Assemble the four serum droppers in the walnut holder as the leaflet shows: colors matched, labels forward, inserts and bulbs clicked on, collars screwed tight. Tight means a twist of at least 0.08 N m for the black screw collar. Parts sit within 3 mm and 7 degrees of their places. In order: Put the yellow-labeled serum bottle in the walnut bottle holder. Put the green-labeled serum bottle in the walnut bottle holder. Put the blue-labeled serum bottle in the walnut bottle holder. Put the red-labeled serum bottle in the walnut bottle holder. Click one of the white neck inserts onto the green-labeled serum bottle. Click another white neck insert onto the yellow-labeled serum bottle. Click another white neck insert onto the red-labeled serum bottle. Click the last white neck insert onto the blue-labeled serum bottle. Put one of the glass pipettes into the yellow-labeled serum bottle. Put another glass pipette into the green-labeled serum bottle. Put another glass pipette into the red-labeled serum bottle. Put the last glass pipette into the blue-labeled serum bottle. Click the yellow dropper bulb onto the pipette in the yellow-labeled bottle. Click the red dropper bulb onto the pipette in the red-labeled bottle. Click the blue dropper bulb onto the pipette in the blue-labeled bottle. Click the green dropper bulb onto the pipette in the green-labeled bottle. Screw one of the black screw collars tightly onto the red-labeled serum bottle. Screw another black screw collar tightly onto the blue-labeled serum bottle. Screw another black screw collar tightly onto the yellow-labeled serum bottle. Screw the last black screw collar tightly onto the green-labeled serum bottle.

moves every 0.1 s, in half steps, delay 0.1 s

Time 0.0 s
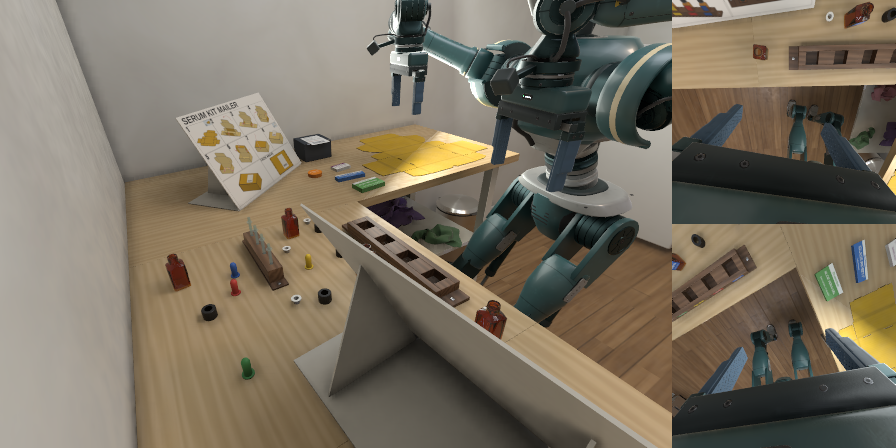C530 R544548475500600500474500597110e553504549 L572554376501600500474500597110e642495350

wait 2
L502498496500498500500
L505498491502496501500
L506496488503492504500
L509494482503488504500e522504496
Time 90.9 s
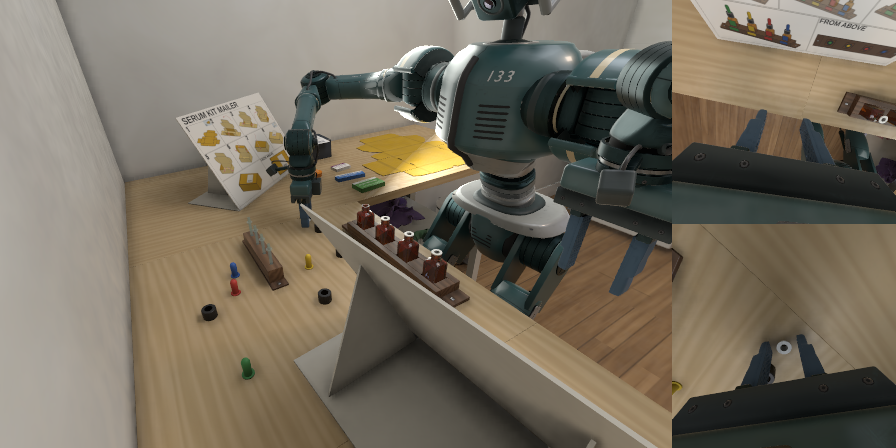C530 R478614452500600500509500600035e485539525 L575570333500600500451500587047e647533322

hold
hold
hold
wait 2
R501480498500498500500
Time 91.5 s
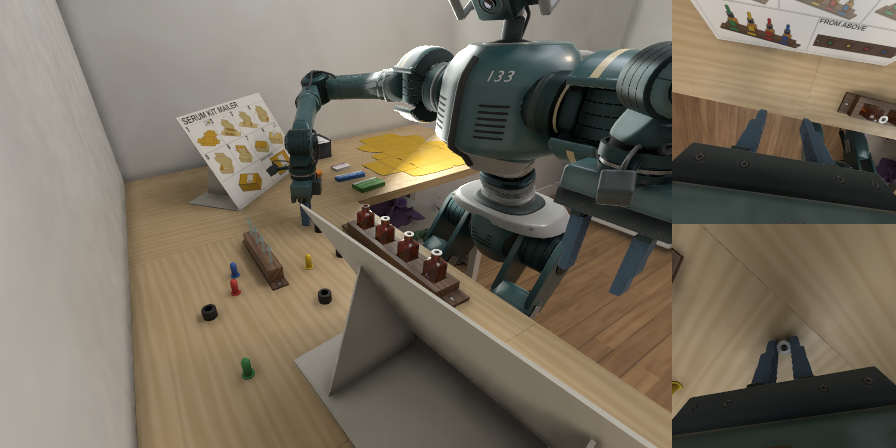C530 R478614452500600500509500600018e486539525 L575570333500600500451500587047e647533322

R507456497500496500500
R525438490500490500500e497472498
R546432479501482498500
R566432470501476498500
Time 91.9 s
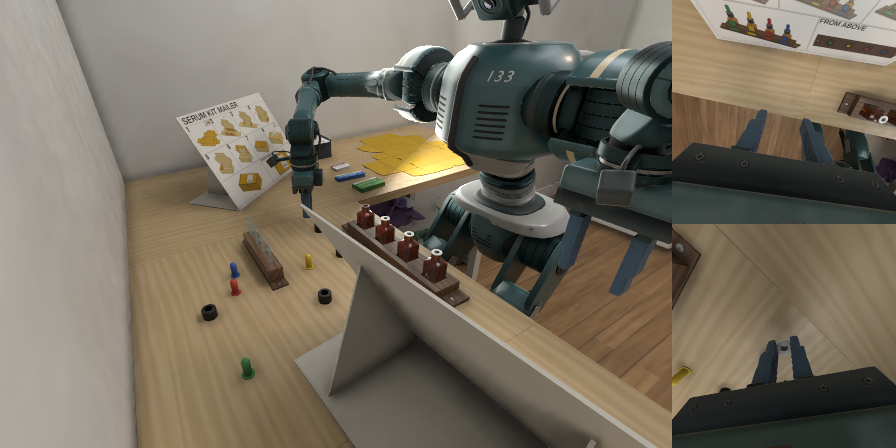C530 R480606451499600499505501600018e486536525 L575570333500600500451500587047e647533322

R578436466501474498500
R584444463500474500500
R588454460500474500500
R590472461501476498500e480476434
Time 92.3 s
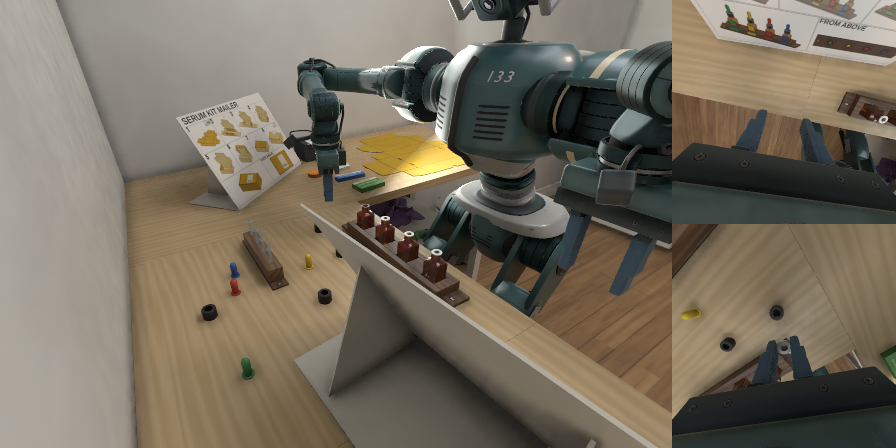C530 R496592444499600500486500599018e483530518 L575570333500600500451500587047e647533322

R584488463501480498500
R564506472498486499500
R544516482498490499500
R521514492
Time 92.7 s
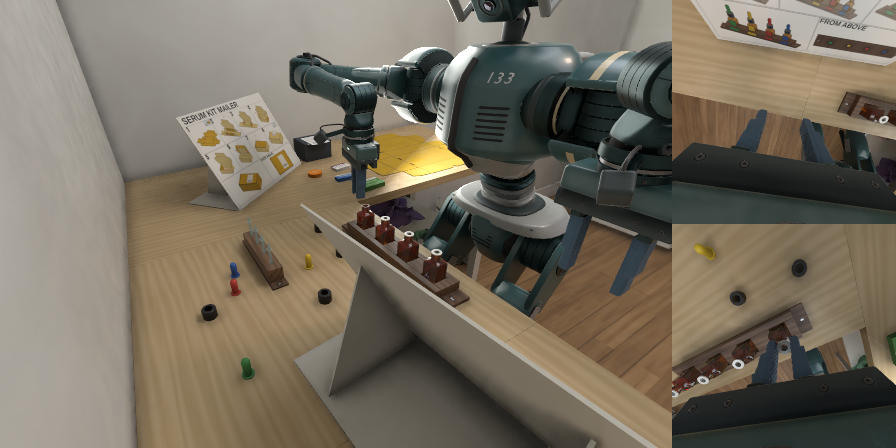C530 R513589437499600500472500596018e479527504 L575570332500600500451500587047e647534321

R507506497
hold
hold
hold
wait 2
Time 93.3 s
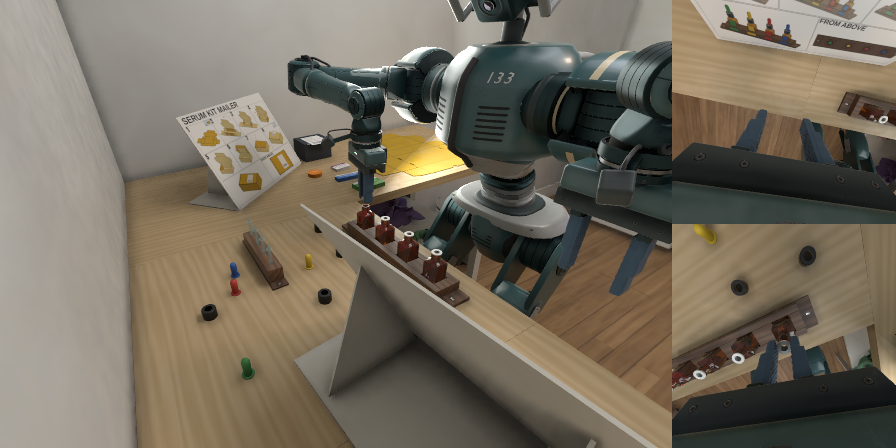C530 R516591436500600500469500595018e478528501 L575570333500600500451500587047e647534322

R498506499
R499512497
R501514498
R500514500
R500512500
